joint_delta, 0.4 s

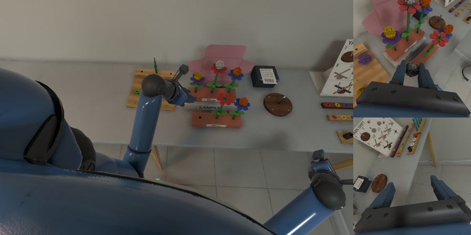R joints 30 -15 128 0 -58 -158, 454 -431 962, 71 -41 -57, -65 -70 -30, 94. L joints 2 2 133 23 -97 155, 506 139 1032, 57 -38 -73, -56 -83 -1, 33. Torso joints 695. Base. Camera 91 26 1604, 45 19 -87, 39 -92 0

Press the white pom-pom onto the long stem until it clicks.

R500500501500500500500 L391577470499460531467 B500500500
